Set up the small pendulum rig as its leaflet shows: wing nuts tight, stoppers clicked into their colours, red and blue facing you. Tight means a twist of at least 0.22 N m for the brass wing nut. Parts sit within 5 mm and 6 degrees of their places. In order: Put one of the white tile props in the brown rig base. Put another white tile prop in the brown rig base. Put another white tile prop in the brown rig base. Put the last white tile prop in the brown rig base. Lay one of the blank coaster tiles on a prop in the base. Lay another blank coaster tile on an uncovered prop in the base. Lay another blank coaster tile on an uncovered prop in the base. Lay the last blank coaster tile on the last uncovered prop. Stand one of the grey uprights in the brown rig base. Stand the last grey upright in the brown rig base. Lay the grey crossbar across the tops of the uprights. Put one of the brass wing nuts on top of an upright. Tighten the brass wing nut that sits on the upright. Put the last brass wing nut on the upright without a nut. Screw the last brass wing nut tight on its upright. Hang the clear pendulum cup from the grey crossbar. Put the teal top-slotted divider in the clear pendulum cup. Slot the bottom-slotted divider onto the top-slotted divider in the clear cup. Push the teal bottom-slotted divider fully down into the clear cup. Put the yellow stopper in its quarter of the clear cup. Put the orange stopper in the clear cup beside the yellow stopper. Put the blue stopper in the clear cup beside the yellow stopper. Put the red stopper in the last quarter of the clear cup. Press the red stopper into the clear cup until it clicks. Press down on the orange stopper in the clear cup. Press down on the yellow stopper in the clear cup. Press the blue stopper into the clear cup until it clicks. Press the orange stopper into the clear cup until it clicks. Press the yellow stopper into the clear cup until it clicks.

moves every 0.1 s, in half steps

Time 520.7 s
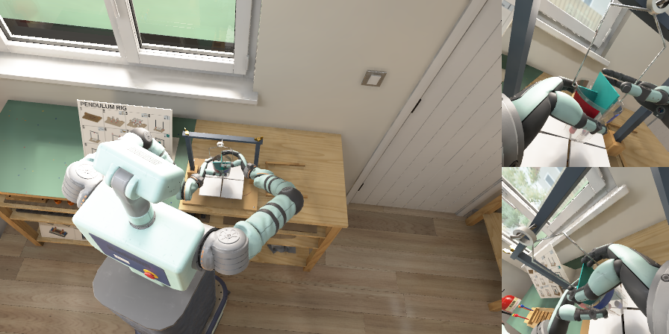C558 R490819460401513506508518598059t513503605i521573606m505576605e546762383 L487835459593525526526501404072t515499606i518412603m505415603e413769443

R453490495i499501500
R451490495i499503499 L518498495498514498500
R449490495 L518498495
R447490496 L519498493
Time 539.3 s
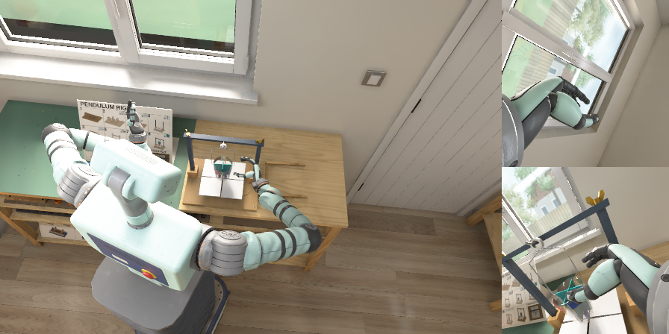C558 R507816449411526539537490592060t513503605i520576605m505575605e562770354 L406748465512401497528506404014t513479604i513443605m505464562e346762435

L456510506509500464500e499566466
L456514504509502464500e501560467
L458518504511502464500e507562467
L462518504509502466500e511558468
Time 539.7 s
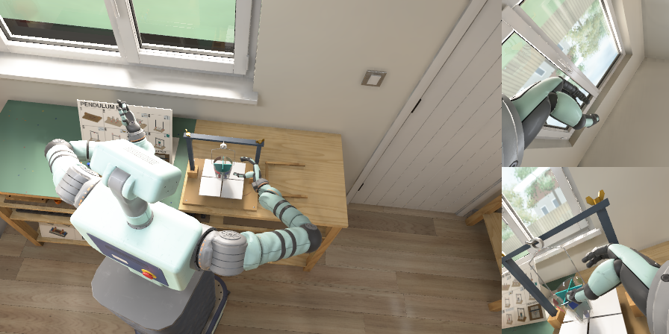C558 R507816449411526539537490592060t513503605i520576605m505575605e562770354 L396751467485402489529506404014t513479604i513443605m505464562e346775428

L478512501505500479500
hold
hold
hold
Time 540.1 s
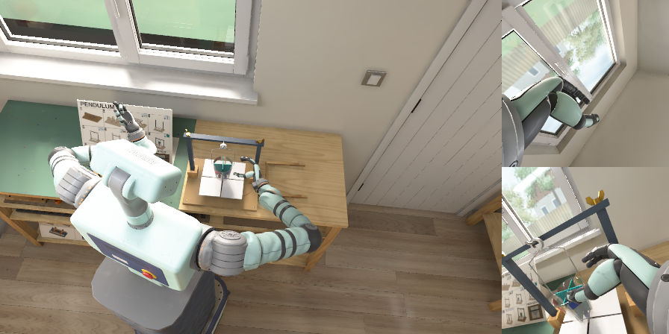C558 R507816449411525539537490592060t513503605i520576605m505575605e562770354 L393753467476404487529506405014t513479604i513443605m505464562e347780425

hold
hold
hold
L502496498
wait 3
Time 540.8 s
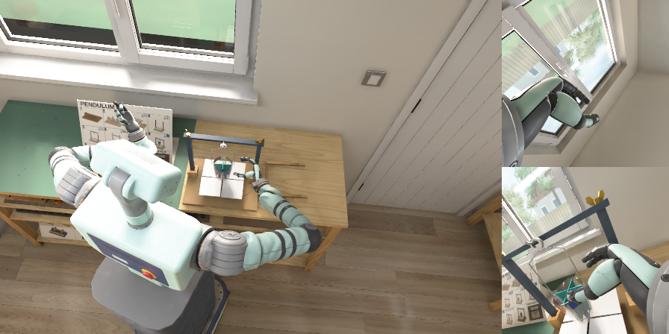C558 R507816449411525539537490592060t513503605i520576605m505575605e562770354 L393753467476404487529506405014t513479604i513443605m505464562e347780426

L482510499506502485500
L466524501510502470500
L462532502511500464500
L464536501511500464500
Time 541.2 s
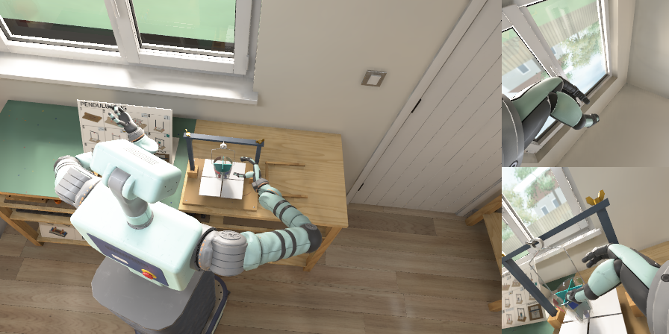C558 R507816449411526539537490592060t513503605i520576605m505575605e562770354 L385759467456412480530507405014t513479604i513443605m505464562e351787421

L466538501509502464500
L467540499509502464500
L467542497511500464500
L467546497511500464500
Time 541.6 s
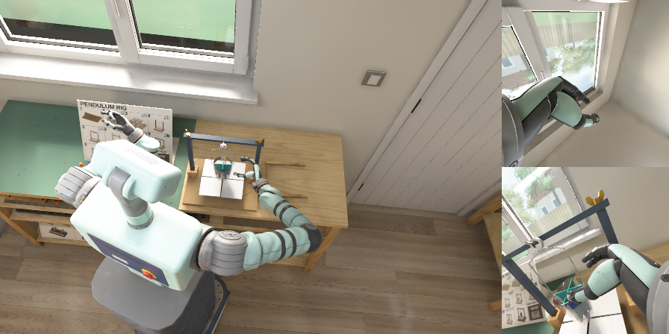C558 R507816449411525539537490592060t513503605i520576605m505575605e562770354 L377769467435429474531506405014t513479604i513443605m505464562e357797414

L469548496511500464500
L469550496511500464500
L471552494511500464500
L471554494511500464500e528522472
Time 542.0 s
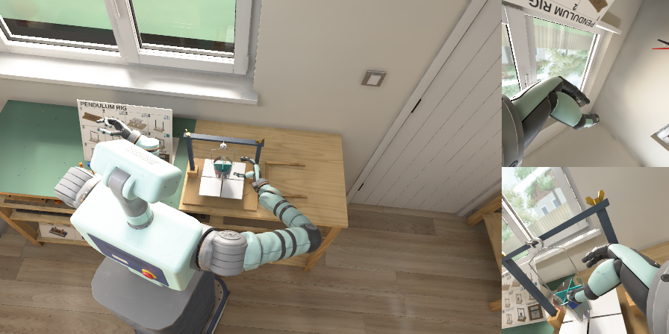C558 R507816449411525539537490592060t513503605i520576605m505575605e562770354 L370782467418452468533506406014t513479604i513443605m505464562e365805406

L471556494511500464500
L471556492511500464500
L472556490511500464500
L472558490511500464500
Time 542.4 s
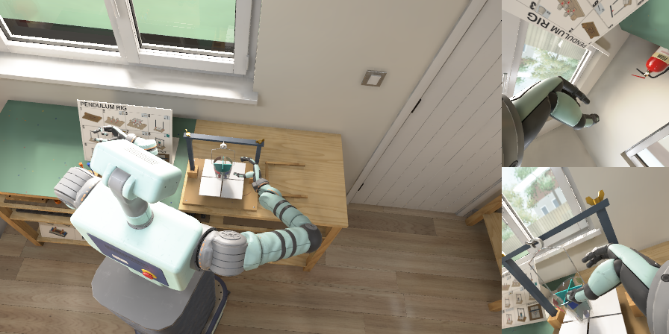C558 R507816449411525539537490592060t513503605i520576605m505575605e562770355 L364796465409478465535505407014t513479604i513443605m505464562e371809400

L472558490513500464500
L472558488513498464500
L470558486511498464500
L470558486511500466500e498506472
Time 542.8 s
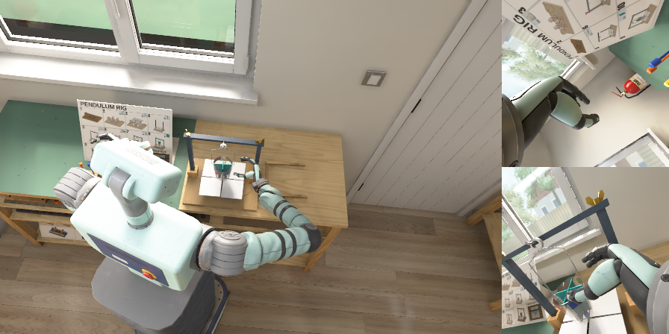C558 R507816449411525539537490592060t513503605i520576605m505575605e562770355 L357811463407506463538504407014t513479604i513443605m505464562e374811393

L470558486513498466500e492504473
L467556485513498464500
L467554485513498464500
L465552483515498465500
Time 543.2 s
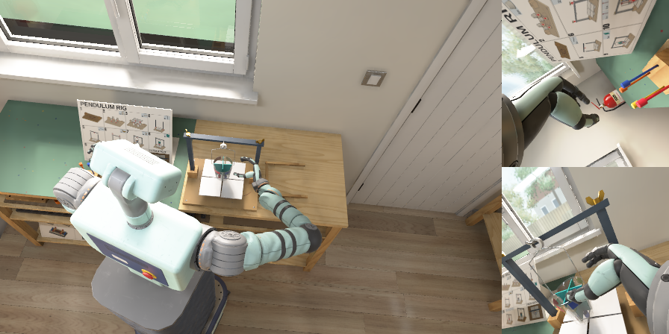C558 R507816449411525539537490592060t513503605i520576605m505575605e562770355 L351825460413534463540503408014t513479604i513443605m505464562e373812387

L463550481515498465500
L463548481513498466500
L461546479513496466500
L461542481513496468500
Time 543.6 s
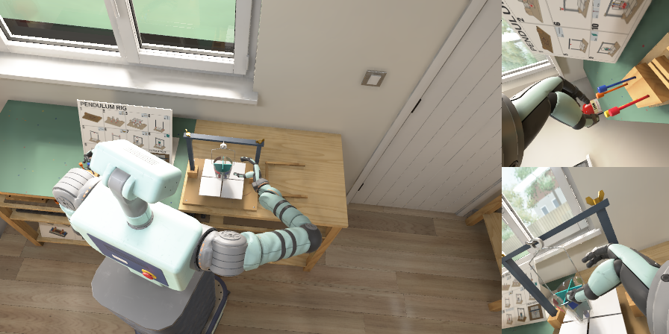C558 R507816449411525539537490592060t513503605i520576605m505575605e562770355 L342837456427559466543502410014t513479604i513443605m505464562e369812379

L476522487509498480500
hold
L500498498
hold
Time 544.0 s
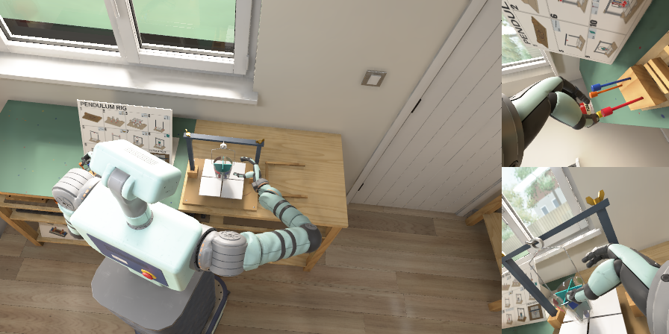C558 R507816449411526539537490592060t513503605i520576605m505575605e561770355 L341839455430564467544502410014t513479604i513443605m505464562e367812376

hold
hold
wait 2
L498498498
L498500500
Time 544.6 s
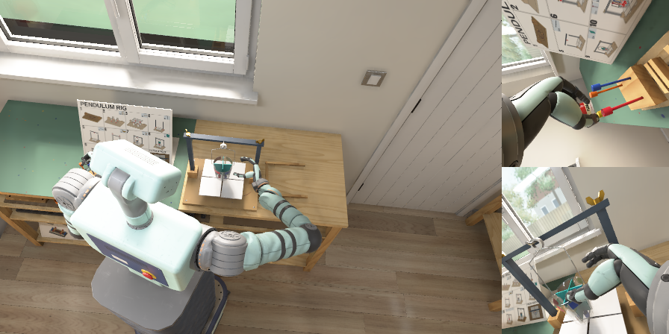C558 R507816449411525539537490592060t513503605i520576605m505575605e562770355 L341839455430563467544502410014t513479604i513443605m505464562e367812376

Le490498501
hold
hold
L499498496500500498500
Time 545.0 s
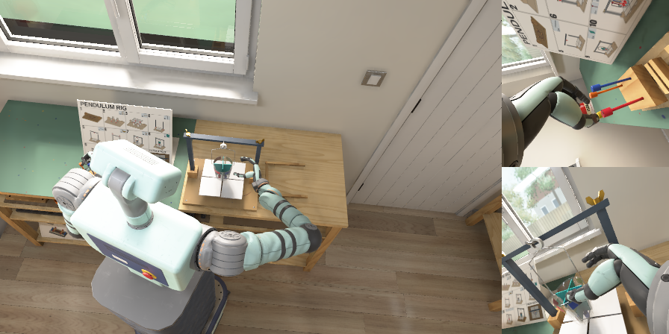C558 R507816449411525539537490592060t513503605i520576605m505575605e562770355 L340839455430563467544502410014t513479604i513443605m505464562e366812376

L493502495
L480508491
L476514487
L476514489
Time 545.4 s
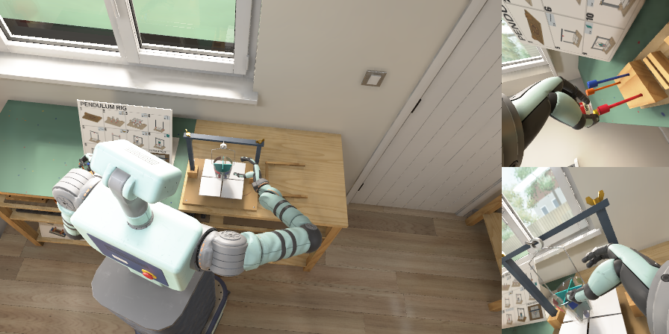C558 R507816449411525539537490592060t513503605i520576605m505575605e562770355 L337841453430564467544501410014t513479604i513443605m505464562e364811374

L478514489
L480514489
L485510492
hold
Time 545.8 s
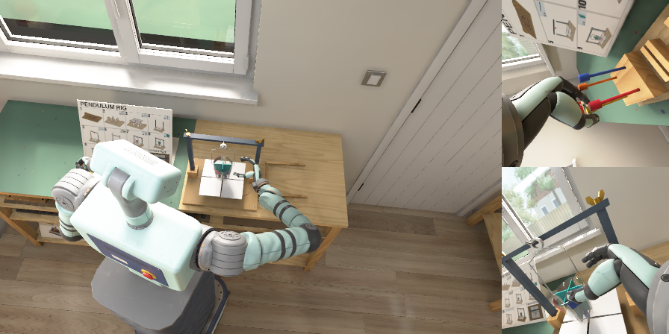C558 R507816449411526539537490592060t513503605i520576605m505575605e562770355 L333845452430564467544501410014t513479604i513443605m505464562e361810373

hold
Lt500498500i500501500
Lt500496500i500503500
hold
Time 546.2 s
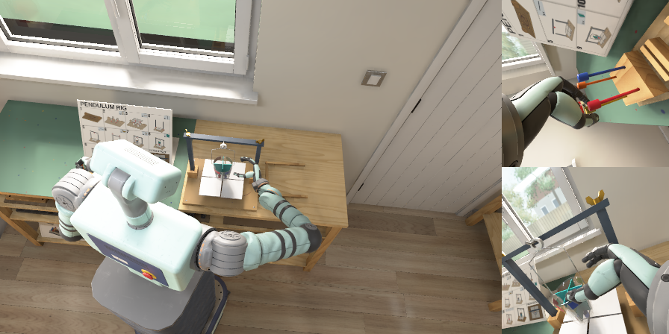C558 R507816449411525539537490592060t513503605i520576605m505575605e562770355 L333845452430564467544501410011t513478604i513444605m505464562e361810372

Lt500496500i500503500
Lt500497500i500503500
Lt500497500
Lt500497500i500503500
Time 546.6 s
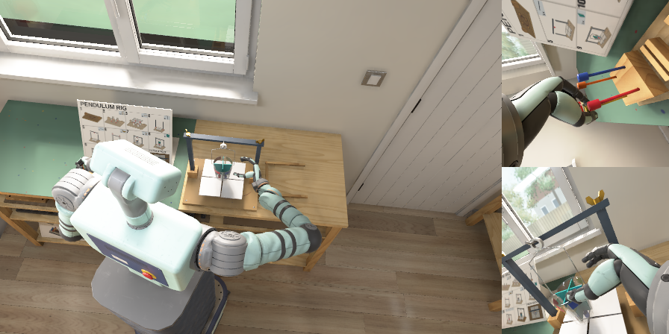C558 R507816449411525539537490592060t513503605i520576605m505575605e562770355 L333845452430564467544501410006t513474604i513447605m505464562e361810372

Lt500497500i500503500
Lt500497500i500503500
Lt499497500i500503500
Lt500499500i500501500
Lm500500498
Lt500497499i500503499
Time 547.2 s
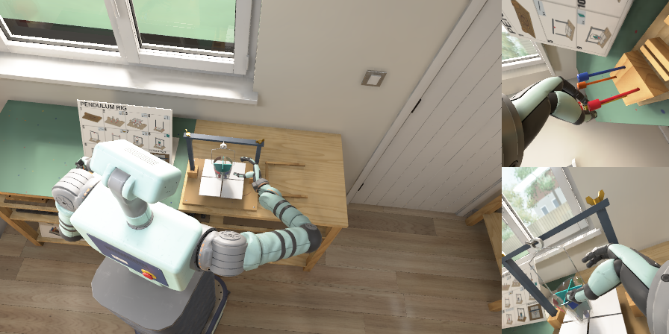C558 R507816449411525539537490592060t513503605i520576605m505575605e562770355 L333845452430564467544501410002t513471605i513449605m505464561e361810372

Lm500500498
Lm500500498
hold
hold
R509484462505500495500 L500476498
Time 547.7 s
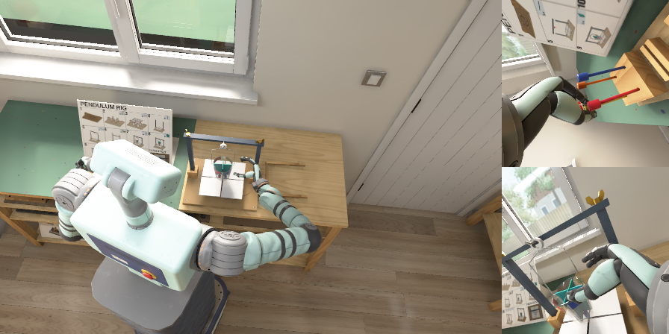C558 R507816448411526539537490592060t513503605i520576605m505575605e562770355 L333844452430564467544501410002t513471604i513450605m505463559e361810372

R519474424509500491500 L498452498
R527476409509500493500 L494438499502500498500
R535486410505500495500 L488434504503500495500
R540502415 L479424523505502493500e486494526
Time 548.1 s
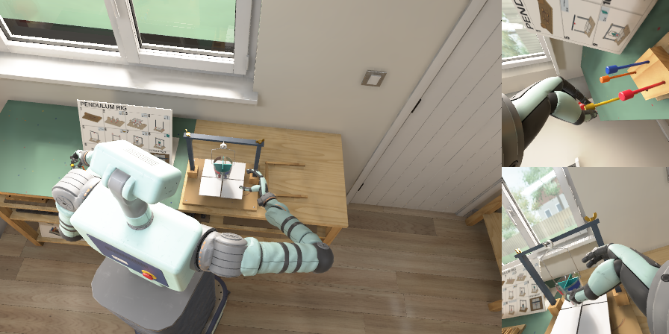C558 R515812430413529541537483591060t513503605i520576605m505575605e568766338 L331831453432566468544501410002t513471604i513450605m505463559e361810373

R545512421498498502500 L472416543507502491500e480490545
R548508424495498509500 L478414556507504493500e487490561
R546502431492498511500 L491414562507508495500e492490568
R530498457493498507500 L505416564508510497500
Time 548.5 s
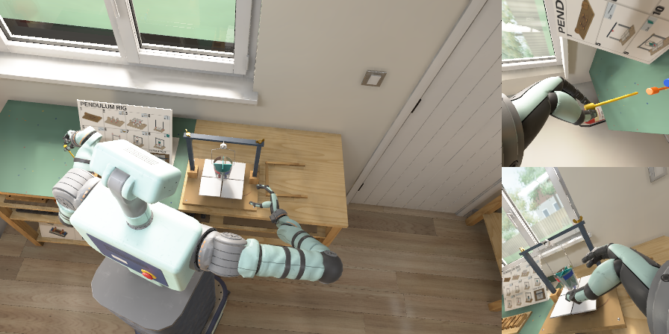C558 R525814415412526539538489592060t513503605i520576605m505575605e571757328 L328813466435572475540504408002t513471604i513450605m505463559e358808385

L517418562510512501500
L535420560510516503500
R500498498 L550426553508520503500
L563434543511522504500e513488545
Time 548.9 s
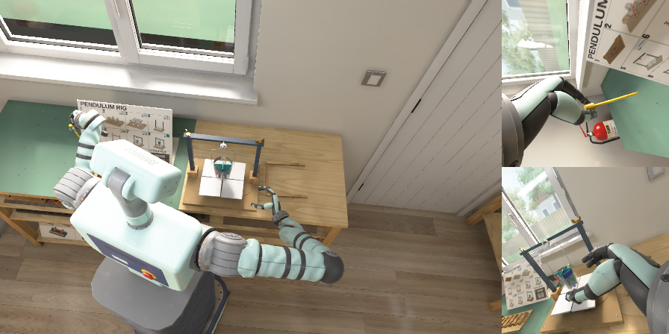C558 R525814414411526539537490592060t513503605i520576605m505575605e571756327 L337796479431572489527511404002t513471604i513450605m505463559e360805400

L576440533511522506500e513490534
L588450519509524509500e518496524
L596460508509528509500
L600472495509528509500
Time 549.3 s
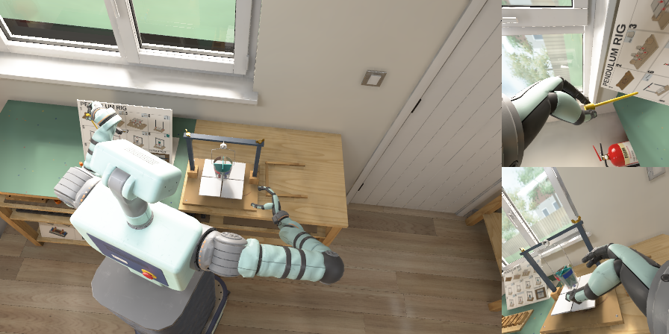C558 R525814414411526538537490592060t513503605i520576605m505575605e571756327 L357786484426567508507519402002t513471604i513450605m505463559e364804406

L601482487509526509500
L602488481508526511500e517510493
R498496498 L601494475508528511500e513508492
L601500469507528509500e512510488
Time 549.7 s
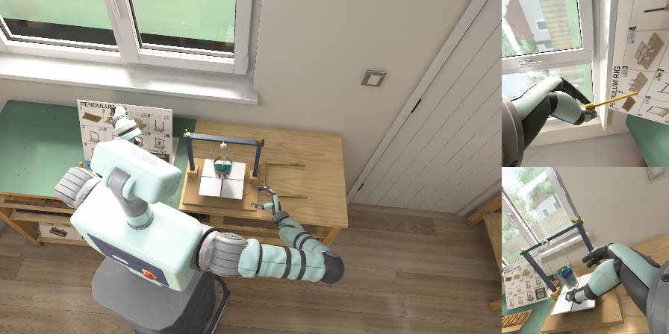C558 R525814414411526538537490592060t513503605i520576605m505575605e571756327 L380784480424560527485525404002t513471604i513450605m505463559e368806405

L598502463505526509500e514508488
L597506459506526511500e515508490
L597508458506528511500e515508490
L595512456504528512500e515508492
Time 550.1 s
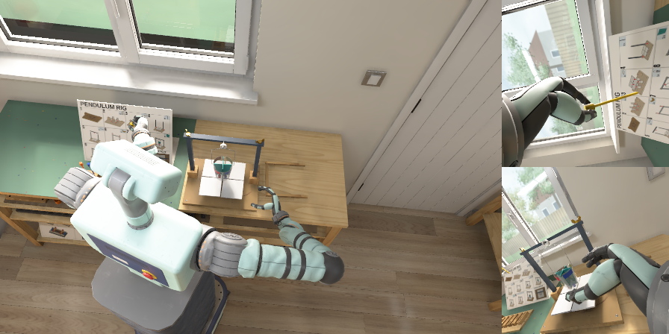C558 R525814414411526538537490592060t513503605i520576605m505575605e571756327 L402785472427551545464527411002t513471604i513450605m505463559e372808403

L593512456504526512500e516504496
L592516454506528511500e516504498
L592518450505528509500e518504499
L590518450504530512500
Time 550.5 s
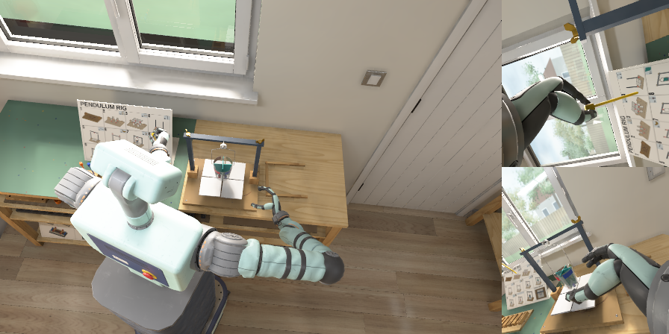C558 R525814414411526538537490592060t513503605i520576605m505575605e571756327 L423788463434542562444527422002t513471604i513450605m505463559e376809402

L590518450504530512500
L589520448504530512500
L589520448504532514500e524498513
L588520451504534514500e525494519
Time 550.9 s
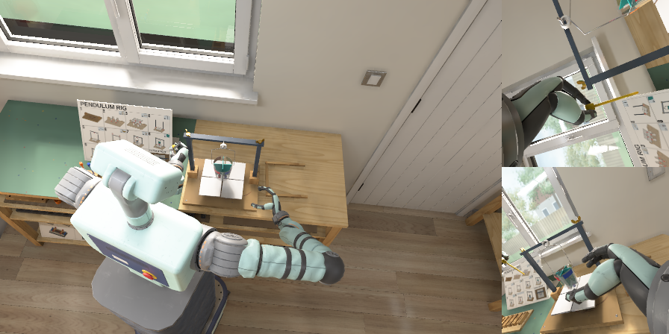C558 R526814414411526539537490592060t513503605i520576605m505575605e571756327 L444792453446533577425522438002t513471604i513450605m505463559e381809404

L586520451504534514500e527494518
L582520454502536514500e527494520
L576520456502536514500e526492523
L571518461502536514500e524488525
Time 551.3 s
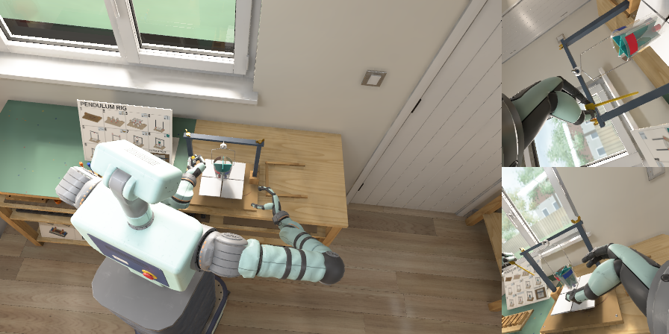C558 R526814414411526539537490592060t513503605i520576605m505575605e571756327 L463797443465525590409514460002t513471604i513450605m505463559e388808408

L568514466502536514500e522484529
L562514469502536514500e521482533
L559514473502536514500e519480536
L552510480502536514500e514474540
